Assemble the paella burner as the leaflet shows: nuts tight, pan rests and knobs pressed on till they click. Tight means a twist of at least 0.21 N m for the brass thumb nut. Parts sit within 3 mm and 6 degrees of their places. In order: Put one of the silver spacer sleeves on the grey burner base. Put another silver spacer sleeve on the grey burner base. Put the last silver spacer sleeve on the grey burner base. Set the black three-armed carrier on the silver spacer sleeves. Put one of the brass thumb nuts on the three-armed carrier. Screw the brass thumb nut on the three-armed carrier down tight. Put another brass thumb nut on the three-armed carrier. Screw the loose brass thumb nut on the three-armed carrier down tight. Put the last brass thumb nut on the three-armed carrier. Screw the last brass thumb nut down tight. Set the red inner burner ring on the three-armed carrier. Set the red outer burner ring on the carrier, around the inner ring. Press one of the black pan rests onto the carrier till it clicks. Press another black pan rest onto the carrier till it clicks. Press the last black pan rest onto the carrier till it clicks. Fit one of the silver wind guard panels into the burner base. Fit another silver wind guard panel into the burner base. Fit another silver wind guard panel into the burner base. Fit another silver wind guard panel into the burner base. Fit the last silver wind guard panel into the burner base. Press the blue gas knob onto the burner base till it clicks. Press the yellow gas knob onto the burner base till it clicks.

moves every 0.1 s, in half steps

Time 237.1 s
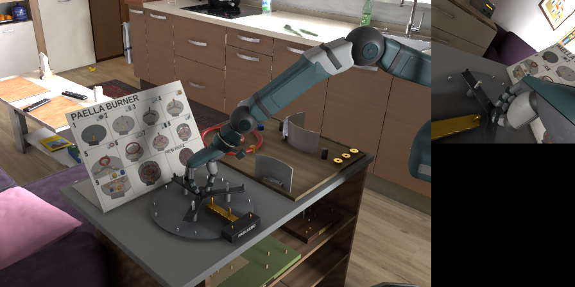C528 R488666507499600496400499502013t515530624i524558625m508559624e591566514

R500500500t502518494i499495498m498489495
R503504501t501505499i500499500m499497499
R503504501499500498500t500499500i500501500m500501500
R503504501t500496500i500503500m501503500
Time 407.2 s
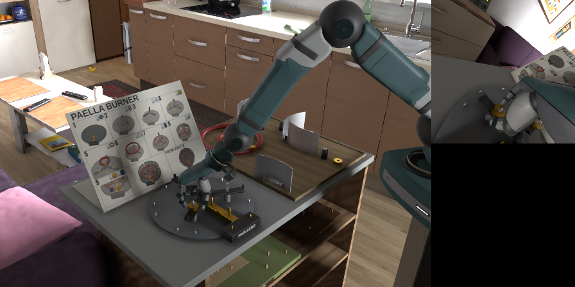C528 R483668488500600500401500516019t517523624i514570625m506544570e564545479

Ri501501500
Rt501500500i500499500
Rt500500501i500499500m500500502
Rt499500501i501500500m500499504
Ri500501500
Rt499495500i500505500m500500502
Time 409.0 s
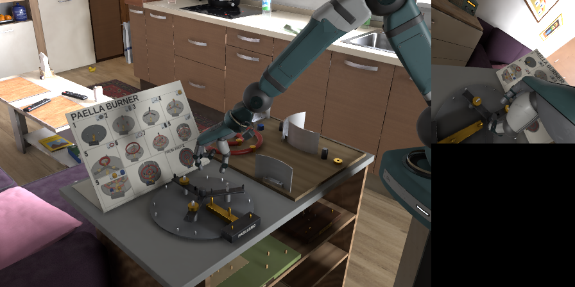C528 R497643498499600500403499525028t515517624i515576626m506543574e584528479

R599500564499518498500
R598502566499520498500
R598502566501522497500
R598500566501522497500
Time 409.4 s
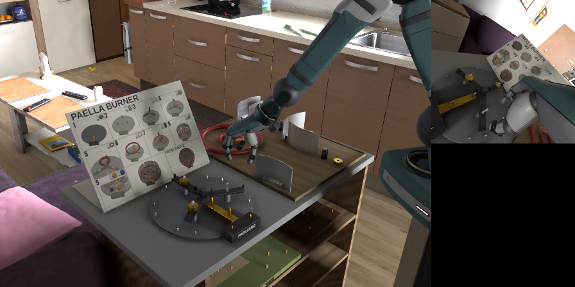C528 R515643509500600500407500537028t515517624i515576626m506543574e595522481

R599500568502524499500
R599500568502526499500
R601502567501528497500
R600502570501528497500
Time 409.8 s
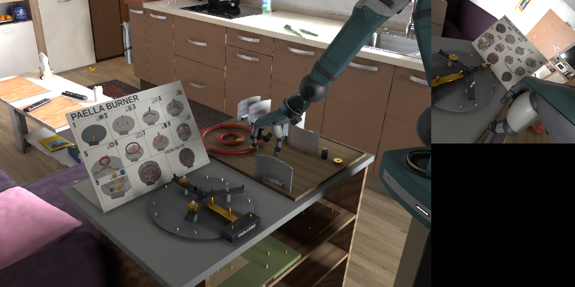C528 R535643521500600499415500553028t515517624i515576626m506543574e605519483

R600502570502530499500
R600500570502532499500
R600500573502532499500
R599500575501534497500
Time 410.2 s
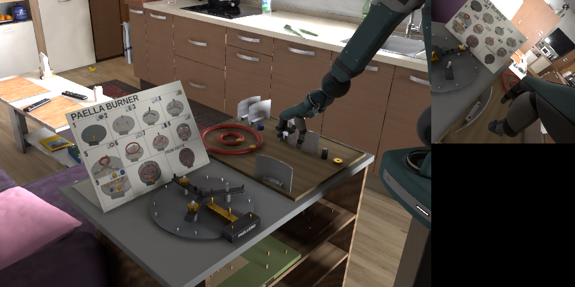C528 R555643534499600500429500570028t515517624i515576626m506543574e613517483

R597502579501534497500
R597500579502534499500
R600500577502534499500
R606500571502534499500
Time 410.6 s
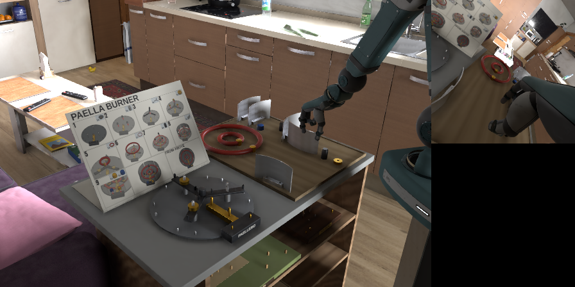C528 R576643551500600499451500587028t515517624i515576626m506543574e617517486

R610500563501534497500
R610502556501534497500
R606504554502532499500
R594514550502528499500
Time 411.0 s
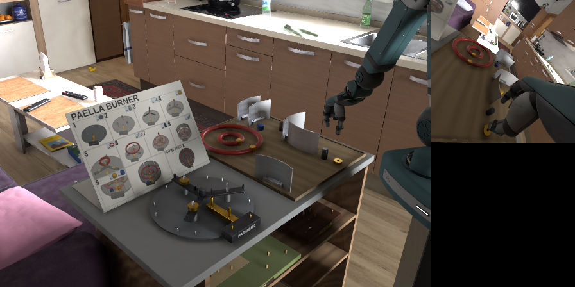C528 R596644561499600500472500596028t515517624i515576626m506543574e622517488

R574530542501522497500
R552546530501514497500
R527552515
R512542507502502499500
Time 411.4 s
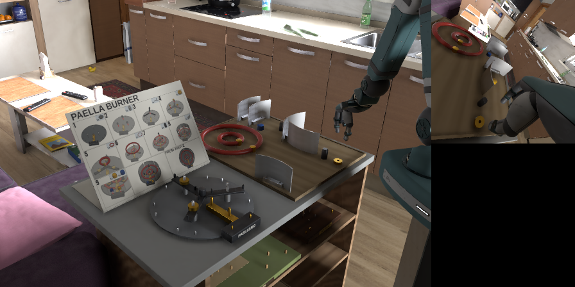C528 R604653566500600499480501598028t515517624i515576626m506543574e622521499

R506522501
hold
hold
hold
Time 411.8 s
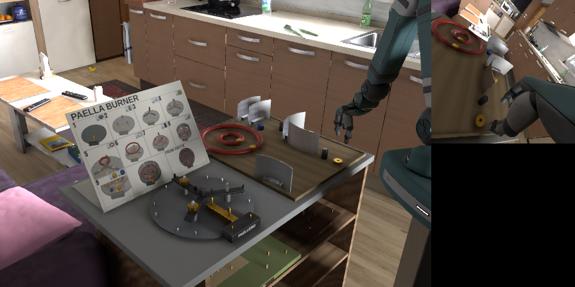C528 R605654566500600500480500598028t515517624i515576626m506543574e621522502

R503526501
R503552501
R503572501
R500574500
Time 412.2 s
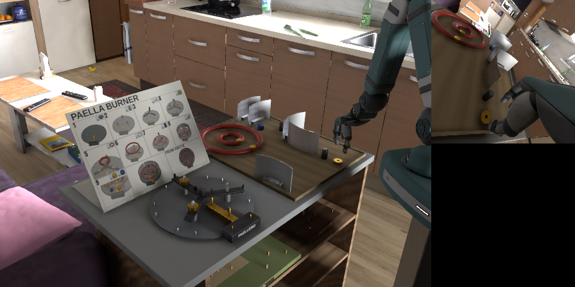C528 R605666566500600500480500598028t515517624i515576626m506543574e620527512

R501566497
R501556497
R502544499
R500532500
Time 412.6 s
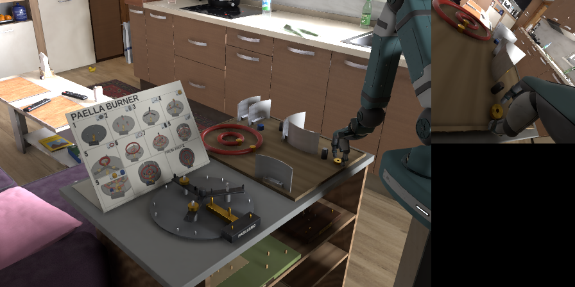C528 R605677566500600500480500598028t515517624i515576626m506543574e617536524

R500516500
hold
hold
Rt500506500i500494500
hold
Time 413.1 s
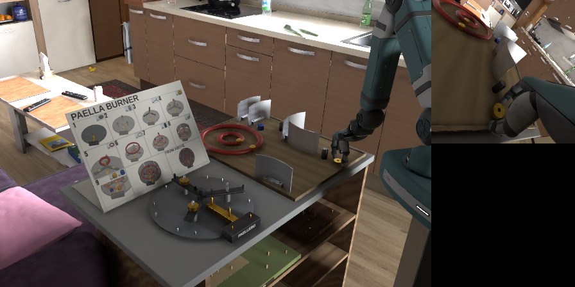C528 R605677566500600499480501598028t515517624i515576626m506543574e617537525

Ri500494500
Rt500506500i500494500
Ri500494500
Rt500502500i500498500
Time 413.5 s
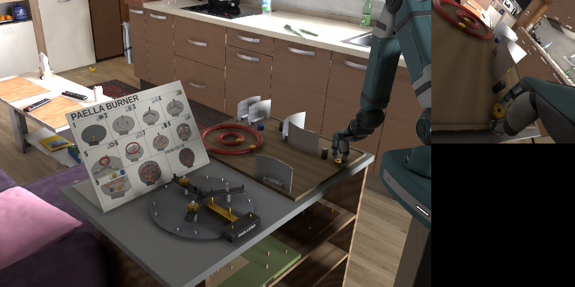C528 R605677566500600499480501598022t515518625i515567626m506543574e617537525

Rt501506499i501496499m500500499
Rt501513498i501490497m500500497
Rt501517497i501486496
Rm500500497
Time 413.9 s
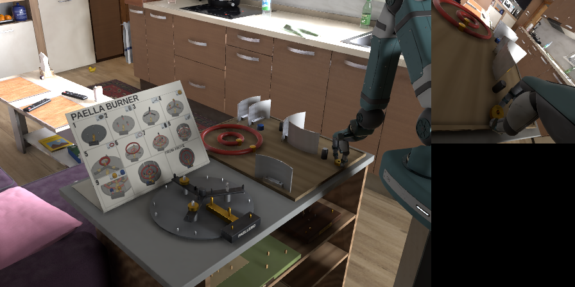C528 R605677566500600499480501598016t515521624i516561624m506543572e617537525

Rt501515497m500500497
Rm500500497
Rm500500497
Rt501515497m500500497
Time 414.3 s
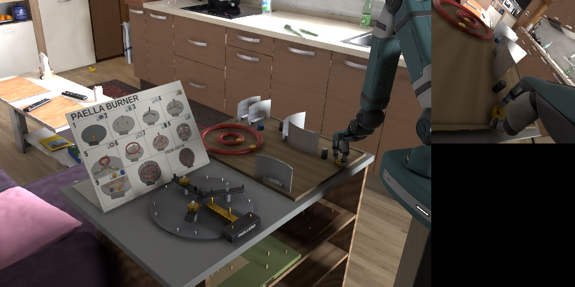C528 R605677566500600499480501598016t515522624i516561624m507544568e617537525

hold
Ri502490497m500500497
hold
R501492502
R501466502m500501498
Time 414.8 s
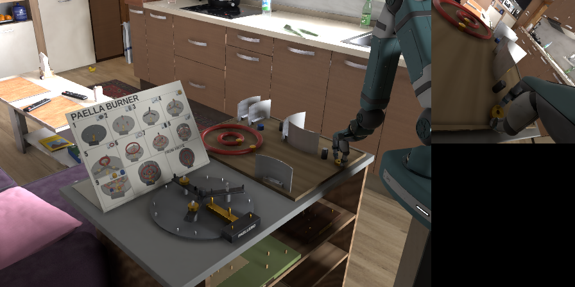C528 R605677566500600499480501598015t515523624i516562625m507544564e617537525

R500438500
R499416498
R497402499
R493394497
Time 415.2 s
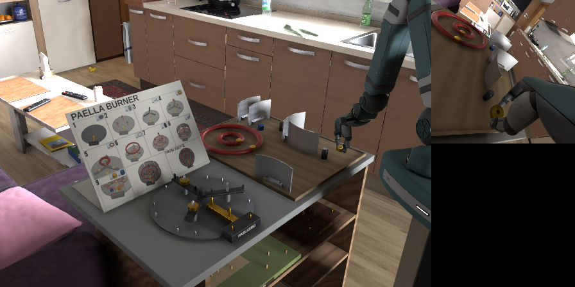C528 R605661566500600500480500598016t515523624i516562625m507545563e620525509

R477402487500494500500
R449422471500484500500
R425450461500476500500
R408478456498472501500
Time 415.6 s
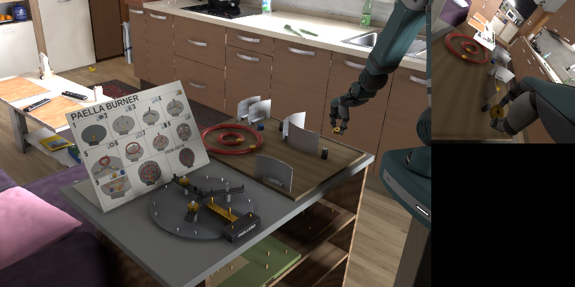C528 R598645562500600501473500596015t515523624i516562625m507545563e622517489

R399494450498468501500
R396500447498466501500
R396500442498466501500
R396502440498466501500
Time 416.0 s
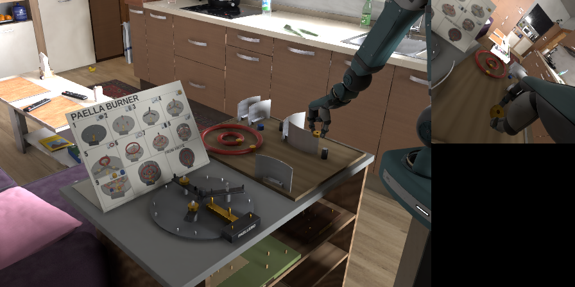C528 R577643551501600500450500586015t515523624i516562625m507545563e618517486

R395502438499468503500
R395502438499468503500
R395502438498468501500
R395502441498468501500
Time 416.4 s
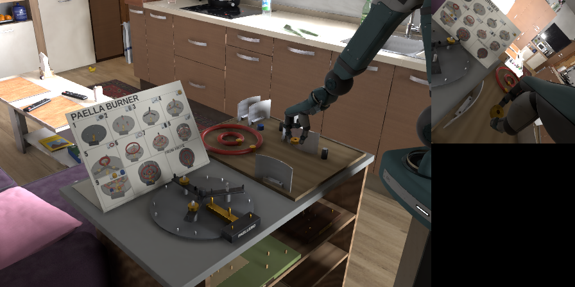C528 R557643539501600500431500573015t515523624i516562625m507545563e613518485

R395500441498470501500
R395502438499472503500
R395502438499472503500
R395502438498474501500
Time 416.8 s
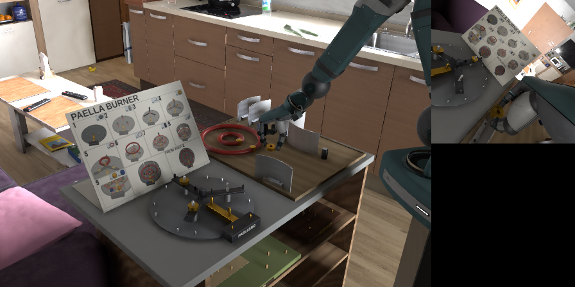C528 R537643528501600500418500557015t515523624i516562625m507545563e605520485

R395502438498474501500
R398502439498476501500
R404508444499480503500
R415522449499482503500
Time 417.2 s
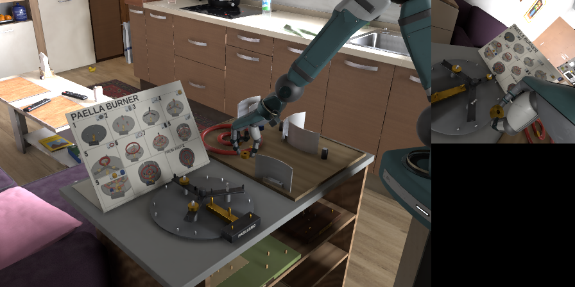C528 R519644519501600500410501544015t515523624i516562625m507545563e595523484

R436538459498486501500
R462552475
R482556488
R493550493501498502500
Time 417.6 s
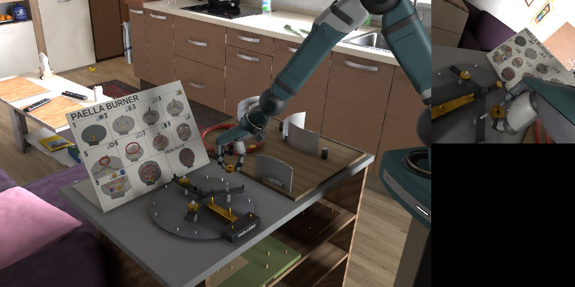C528 R508653512501600500407501537015t515523624i516562625m507545563e584529486

R498534497t502513497
R501516497
hold
hold
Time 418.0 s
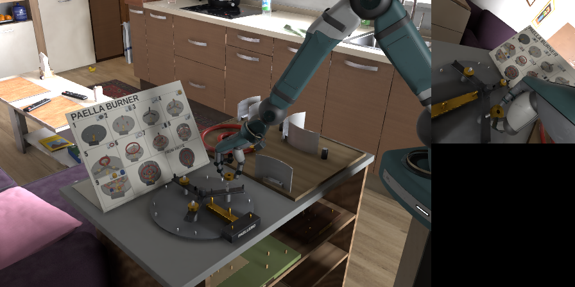C528 R508658512500600500407500536015t515523624i516562625m507545563e581531487

R500500500
R498502501
R498506501
R498508501
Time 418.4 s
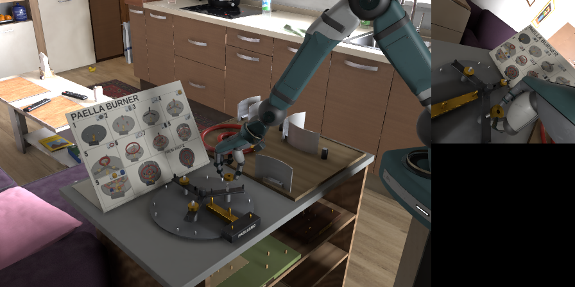C528 R507659512500600500407500536015t515523624i516562625m507545563e580532487

R498508501
R498510501
R498510501
R498510501
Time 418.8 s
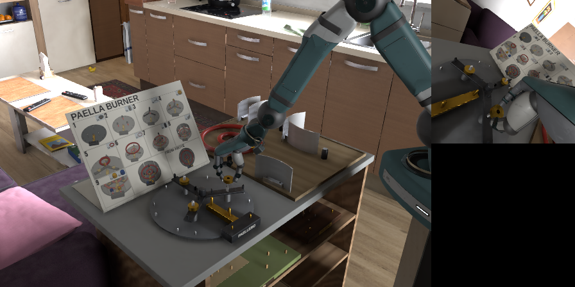C528 R507660512500600500407500536015t515523624i516562625m507545563e579533488

R500510500
R500512500
R502512499
R502514499
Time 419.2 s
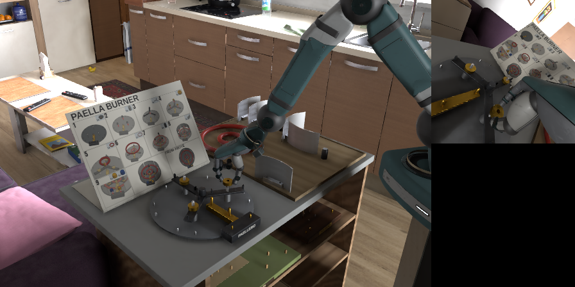C528 R507663512500600500407500536015t515524624i516563625m507545563e577534488

R502512499
R502512499
R502512499
R502512499
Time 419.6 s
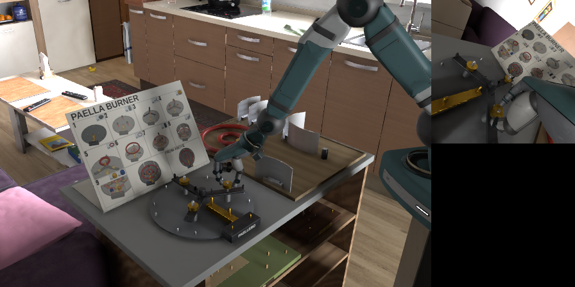C528 R507665512500600500407500536015t515524624i516563625m507545563e576536489

R502512499t501511498
R502508499
hold
Ri501486496
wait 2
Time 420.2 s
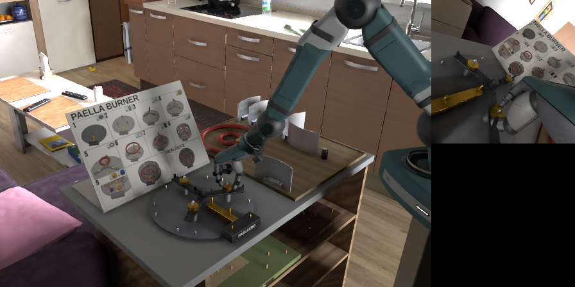C528 R507667512500600500407500536015t515524624i515564625m507545563e574537489

R503502501t501505499i501493498
Rt501500500i501500500
Rt500498500i500502500
Rt500496500i500504500
R500500500t500493500i500508500m500499503
Rt500496500i500509499m500499506
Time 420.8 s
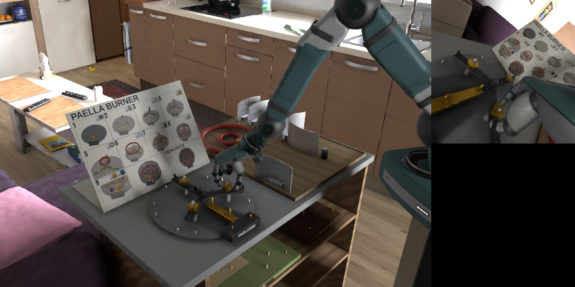C528 R507667512500600500407500536023t515519624i515571625m507544564e574537490

Rt500499500i500505500
Rm500500506
R500502500m500500506
R502506496i500499500
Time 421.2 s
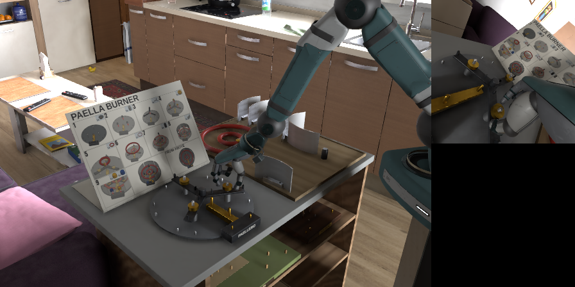C528 R507667512500600500407500536025t515519624i515575625m507543572e574537490

R504506495
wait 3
Rm500500501
hold
R497500499
hold
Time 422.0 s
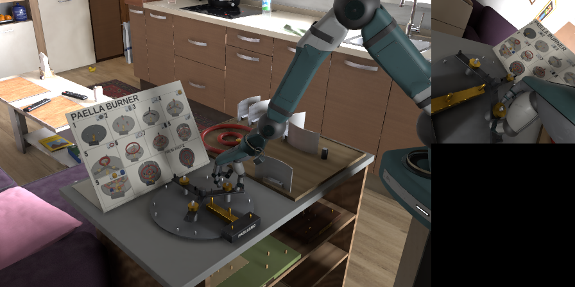C528 R508668511500600500407500536024t515519624i515574625m507543574e574537489

hold
hold
Rt500504500i500495500
hold
Rt500504500i500495500
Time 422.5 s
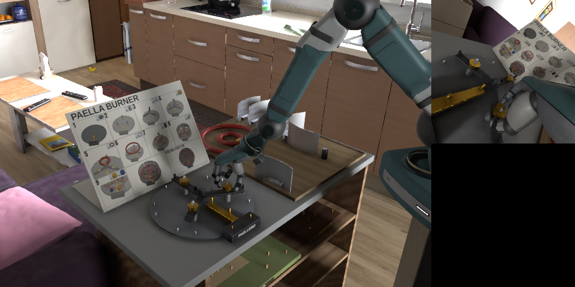C528 R507668511500600500407500536019t515523624i515570625m507543574e574537489

Rt500503500i500495500
Rt500503500i500495500
Ri500499500
Rt500503501i500501500
Rt500499500i500498499
Rt500503499i501492498m500500499
Rt500509497i501487497m500500497
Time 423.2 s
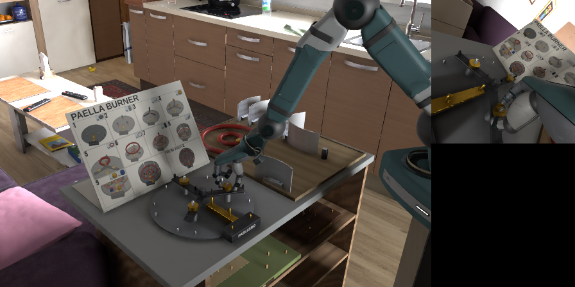C528 R507668511500600500407500536014t515526624i515567625m507544574e574537489

Rt501512497i502485496
Rm500500497
Rm500500497
Rm500500497
Rm500500497
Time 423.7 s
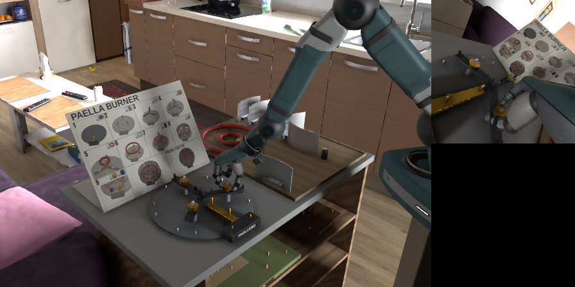C528 R507668511500600500407500536013t515527624i515566625m507544569e574537490

Rm500500497
hold
Rm500500497
hold
Rm500500497
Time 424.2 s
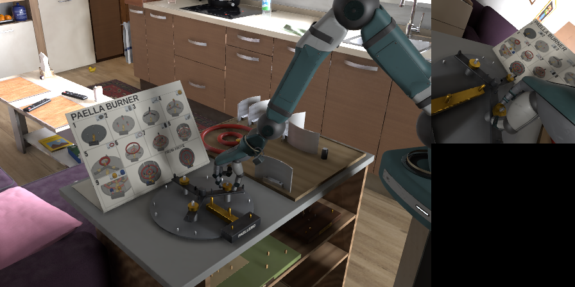C528 R507668511500600500407500536013t515527624i515566625m507544565e574537490

hold
hold
Rm500501499
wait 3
Rt501507498i501493498m500500501
Rt500496500i500504500m500500502
Rt498495500i502505500m500499503
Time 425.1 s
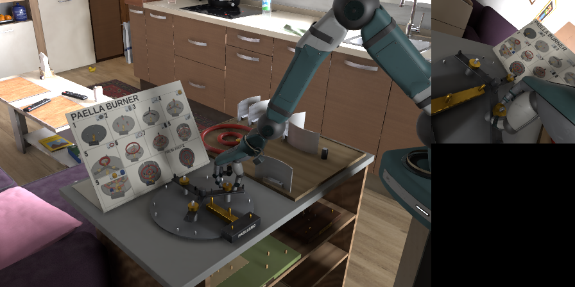C528 R507668511500600500407500536015t516526624i515567625m507545563e574537489

Rt492497500i507502500m500499503
Rt486502500i513497500
Rt485507500i515493500m500500502
Rt489508500i510492500
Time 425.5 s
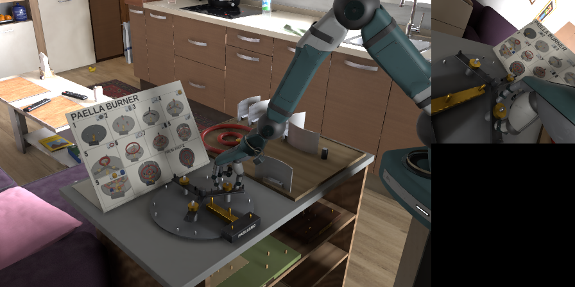C528 R507668511500600500407500536015t502525624i528567625m507544567e574537489

Rt499510500i502491499m500500502
Rt507513499i495488497
Rt511514498i492486496
Rt512508499i493490497
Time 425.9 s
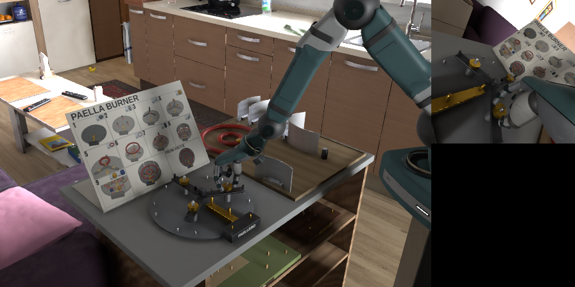C528 R507668511500600500407500536003t500533624i531559625m507544568e574537489

hold
Rt512508499i493490496m500500501
Rt513509498i493490496
Rt513510497i492490495
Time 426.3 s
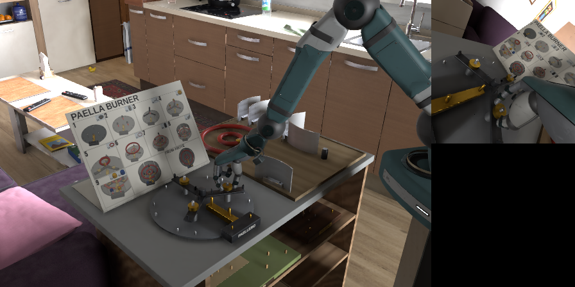C528 R507668511500600500407500536008t504530624i527562626m507544569e574537489

Rt514512496i493489495
Rt512513495i493488495
Rt511514495
Ri497486496
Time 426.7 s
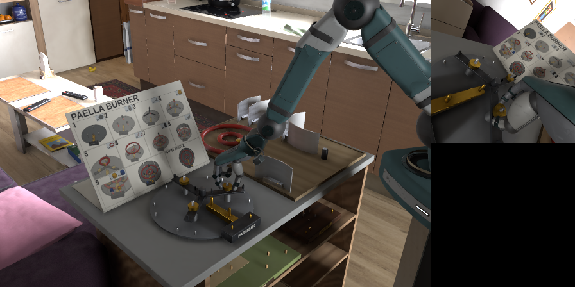C528 R507668511500600500407500536013t512527624i518566625m507544569e574537489

Rt504499500i498501500
Rt502496500i499504500
Rt500495500i499504500
Rt495497500i504502500
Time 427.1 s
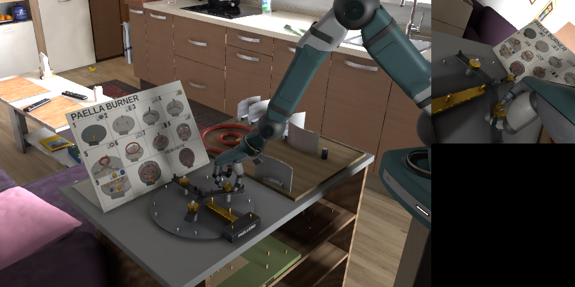C528 R507668511500600500407500536017t517524624i515569625m507544569e574537489

Rt488501500i511499500
Rt483506500i516494500
Rt485508500i514492500
Rt494509500i506491499
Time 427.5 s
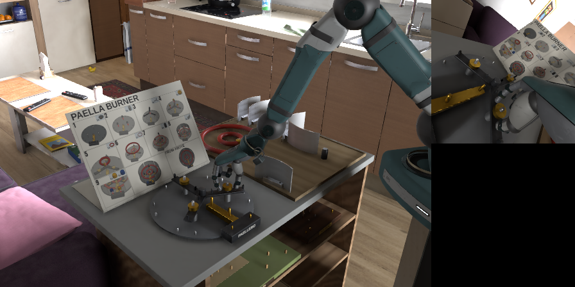C528 R507668511500600500407500536013t500527624i531565626m507544569e574537489

Rt504512499i497489498
Rt510514498i492486496
Rt512509499i493489497
Ri494490496
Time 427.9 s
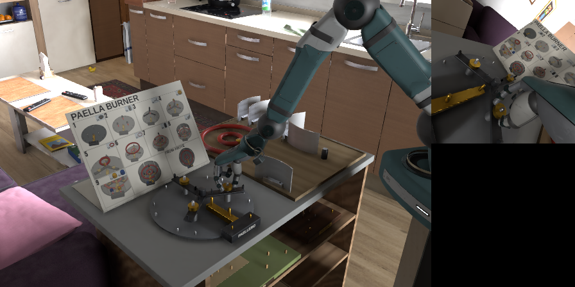C528 R507668511500600500407500536003t501533624i530559625m507544569e574537489

Rt512508499i494491496
Rt512509498i493490496
Rt513510497i492490496
Rt514511496i492490495
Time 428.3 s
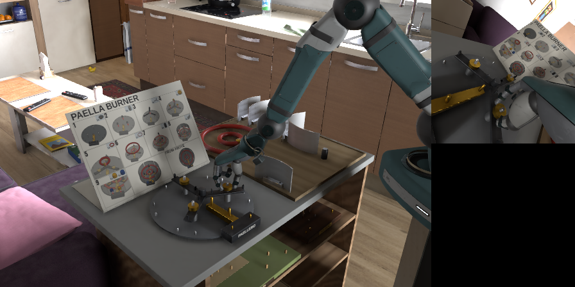C528 R507668511500600500407500536008t505530624i525562626m507544569e574537489

Rt514512496i493489495
Rt512514495i494487495
Rt510515495i497486496
Rt504500499i497500500
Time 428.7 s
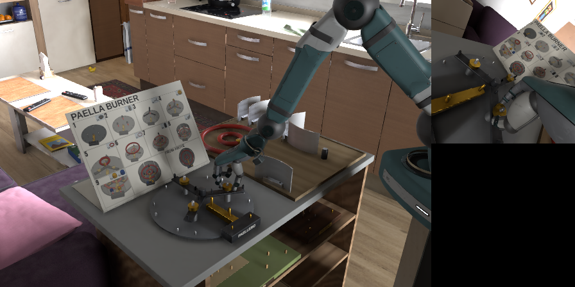C528 R507668511500600500407500536013t515527624i515566625m507544569e574537489

Rt502497500i499502500
Rt501495500i499504500
Rt498496500i502503500
Rt491499500i508500500
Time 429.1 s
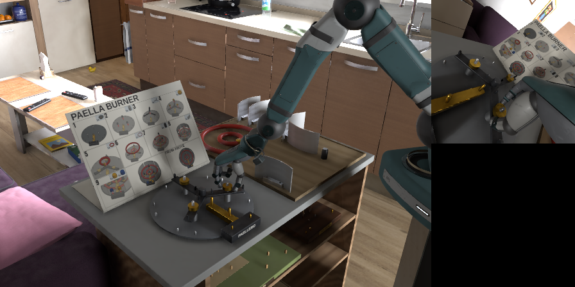C528 R507668511500600500407500536019t516523624i515570625m507544569e574537489

Rt484504500i514496500
Rt483508500i516492500
Rt490509500i510492500
Rt500511499i501490498
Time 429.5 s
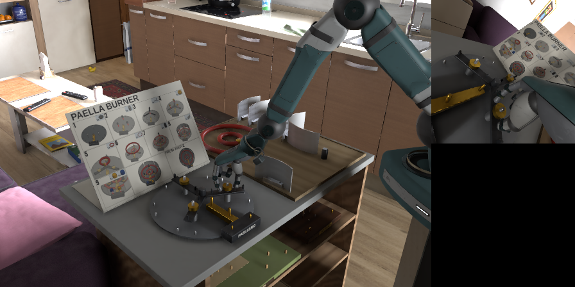C528 R507668511500600500407500536010t498529624i532564626m507544569e574537489

Rt508513499i493487497
Rt511513498i492486495
Rt512508500i494490497
Rt512508499i494491496
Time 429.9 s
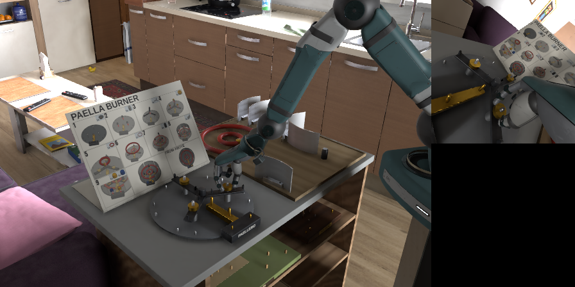C528 R507668511500600500407500536003t501533624i530559625m507544569e574537489

Rt513508498i493491496
Rt513509497i492490495
Rt513510496i492490495
Rt513512496i493489495
